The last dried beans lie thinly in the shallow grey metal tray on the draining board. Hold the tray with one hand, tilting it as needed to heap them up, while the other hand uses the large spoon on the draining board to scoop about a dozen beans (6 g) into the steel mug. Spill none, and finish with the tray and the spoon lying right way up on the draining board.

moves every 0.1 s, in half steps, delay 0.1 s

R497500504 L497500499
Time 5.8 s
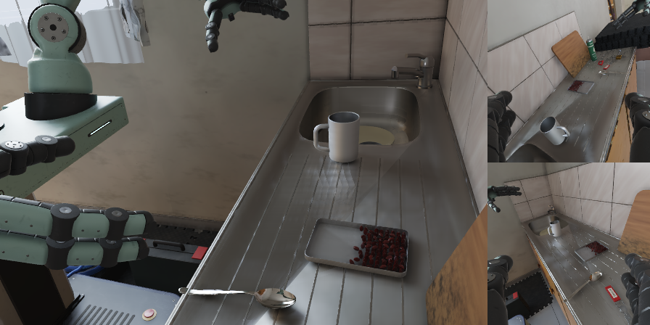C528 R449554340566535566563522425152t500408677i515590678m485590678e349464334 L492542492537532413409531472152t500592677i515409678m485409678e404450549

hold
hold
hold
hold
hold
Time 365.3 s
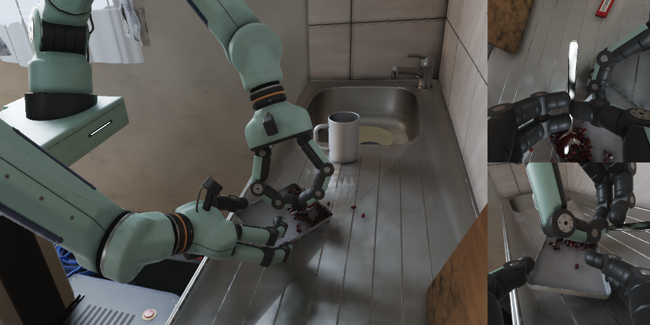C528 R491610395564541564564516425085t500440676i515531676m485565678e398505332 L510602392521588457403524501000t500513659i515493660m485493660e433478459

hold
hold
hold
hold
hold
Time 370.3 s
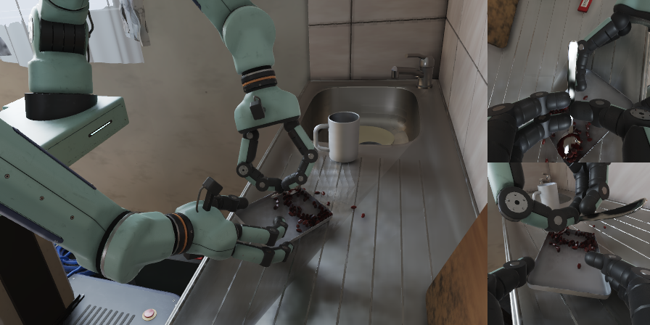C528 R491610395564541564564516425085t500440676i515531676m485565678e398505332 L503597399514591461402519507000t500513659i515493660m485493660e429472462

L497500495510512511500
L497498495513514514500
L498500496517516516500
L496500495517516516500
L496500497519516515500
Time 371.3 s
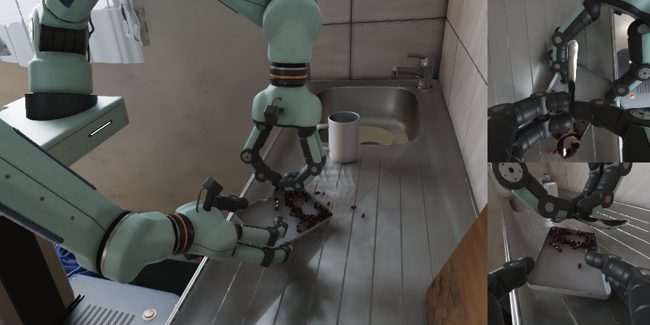C528 R491610395564541564564516425085t500440676i515531676m485565678e398505332 L502595403489599489407494536000t500513659i515493660m485493660e431486450

R495504504493500495500 L492480553515514486500
R495504504493500495500 L495480554515514486500e502518486
R494506505492500493500 L499480554516514488500
R495506504492500493500 L507480550514512489500
R495506504492500493500 L517482549511510490500
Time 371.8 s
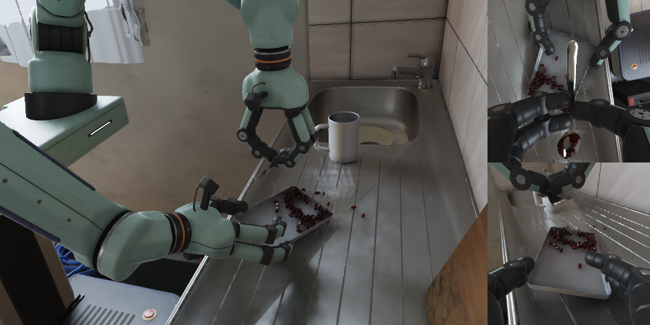C528 R491611396566542562565508425085t500440676i515531676m485565678e398505331 L502590415499600502411498546000t500513659i515493660m485493660e424479449

R495504504494500496500e516524506 L531484550508506494500
R495502504496500497500e516524506 L542484549505504496500
L547484546504502498500
R495500504 L547484546
L547488546
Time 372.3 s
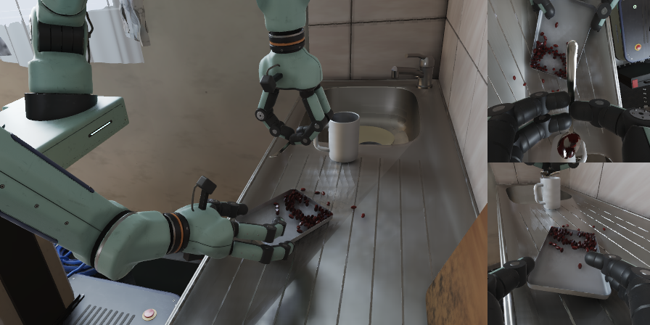C528 R491612396567543560566502425085t500440676i515531676m485565678e397506331 L512586427503600507413499550000t500513659i515493660m485493660e427477453

L545488547499498498500
L542492544496494500500
L542494544493490504500
L539496543491486504500
L537500544489484505500
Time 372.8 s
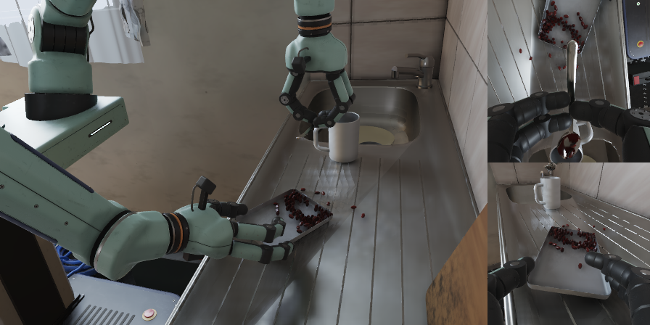C528 R491612396567543560566502425085t500440676i515531676m485565678e397506331 L525583439501600503411499545000t500513659i515493660m485493660e436480461

L532502542487484506500
L528504544486484507500
L524502540484482508500
L517500534479482508500
L509500527476482510500
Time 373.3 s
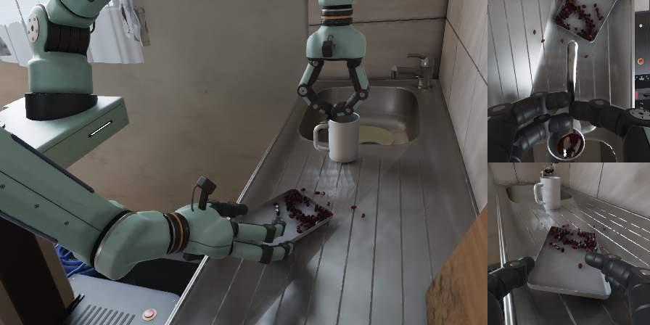C528 R491612396567543560566502425085t500440676i515531676m485565678e397506331 L535583448494599488405498530000t500513659i515493660m485493660e448486475

L504498522471482510500
L501500520471484510500
L500500518469484510500
L499498516469482510500e553578541
L498500519469482510500e550578538
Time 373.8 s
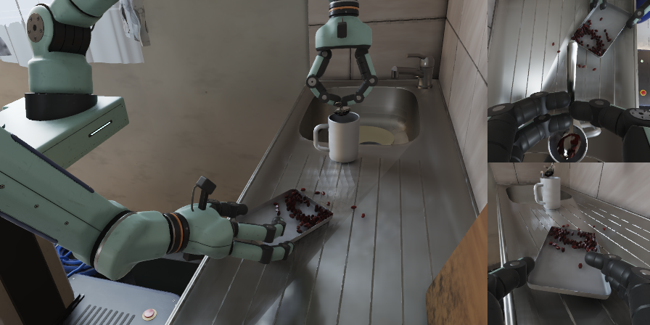C528 R491612396567543560566502425085t500440676i515531676m485565678e397506331 L539580451491591460401497516000t500513659i515493660m485493660e454487489

L497500517469484510500
L498498519469486509500
L498500523466488508500
L495500527466492508500
L494502529466494508500
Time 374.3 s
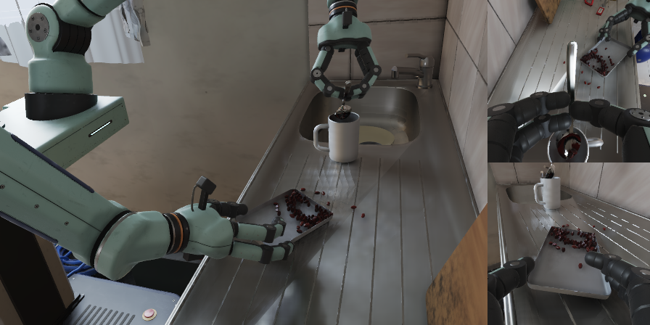C528 R491612396567543560566502425085t500440676i515531676m485565678e397506331 L542578454492577437400495506000t500512659i515493660m485493660e457489500

L493502528465496506500
L492504529463496507500
L490502529464496509500
L490504529464498509500
L491504527465498506500
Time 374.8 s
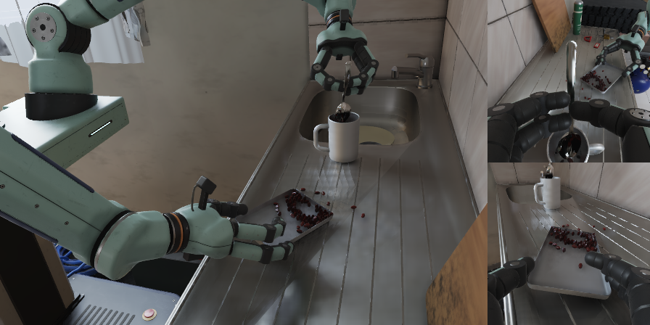C528 R491612396567543560566502425085t500440676i515531676m485565678e397506331 L543575461491551414400492506000t500512659i515493660m485493660e462500519

L489506523468496507500
L487506520472496507500
L486508513478498506500
L486508509487500506500
L486508503494500505500
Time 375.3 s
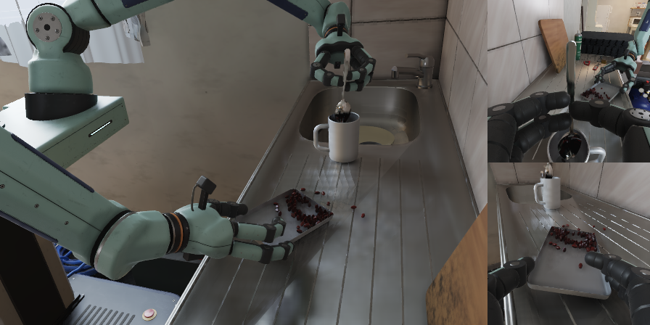C528 R491612396567543560566502425085t500440676i515531676m485565678e397506331 L544574466492531405401491506000t500512659i515493660m485493660e464509527

hold
hold
hold
hold
hold
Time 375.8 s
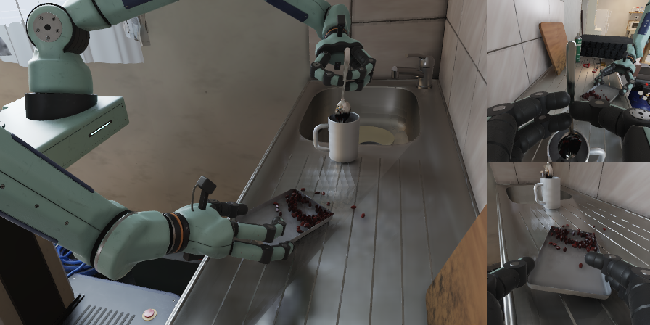C528 R491612396567543560566502425085t500440676i515531676m485565678e397506331 L544574466492530405401491505000t500512659i515493660m485493660e464510527

hold
hold
hold
L484508499
hold
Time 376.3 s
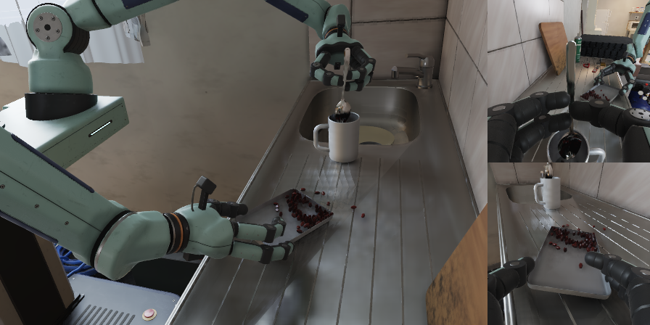C528 R491612396567543560566502425085t500440676i515531676m485565678e397506331 L544574466492530405401491506000t500512659i515493660m485493660e464510527

hold
hold
hold
hold
Li500503499
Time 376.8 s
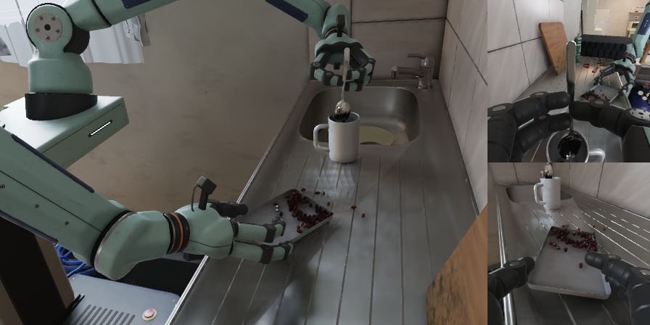C528 R491612396567543560566502425085t500440676i515531676m485565678e397506331 L544574466492530405401491506000t500512659i515493660m485493660e464510527

hold
hold
hold
hold
hold
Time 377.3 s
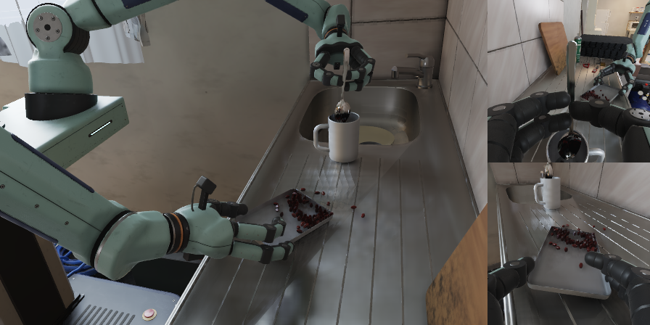C528 R491612396567543560566502425085t500440676i515531676m485565678e397506331 L544574466492530405401491506000t500512659i515493660m485493660e464510527

hold
hold
hold
hold
hold
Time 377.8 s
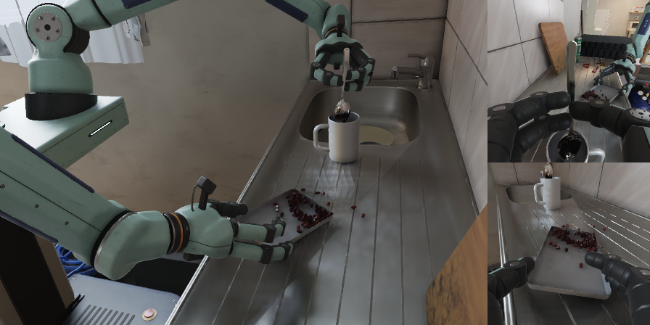C528 R491612396567543560566502425085t500440676i515531676m485565678e397506331 L544574466492530405401491506000t500512659i515493660m485493660e464510527

hold
hold
hold
L487504500
L488494499497498504500
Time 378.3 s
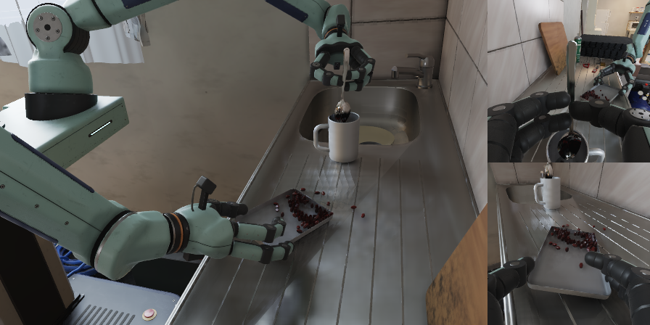C528 R491612396567543560566502425085t500440676i515531676m485565678e397506331 L544574466492530405401490505000t500512659i515493660m485493660e464509527

L490482498496494502500
L489472496496492500500
L488464490495490498500
Rt500523499i500501501m500466498 L481468485495488498500e506502479
L473478473490486498500e503498479
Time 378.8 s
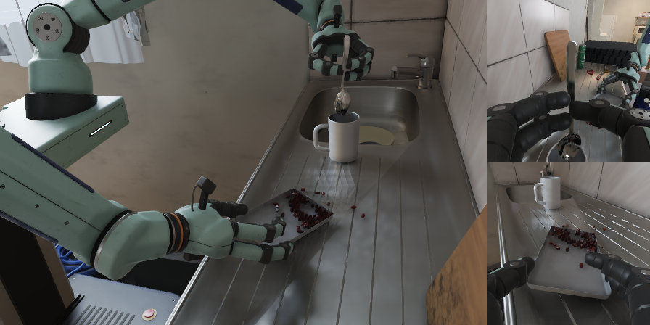C528 R491612396567542560566502425085t500440676i515531676m485565678e397506331 L543567464498527404400491500000t500512659i515493660m485493660e461502528

L464490462489484496500e502496481
Rm500465497 L456506455487482495500e503500483
L451512450487480495500
L447518446485480496500
Rm500466498 L444520445485480496500
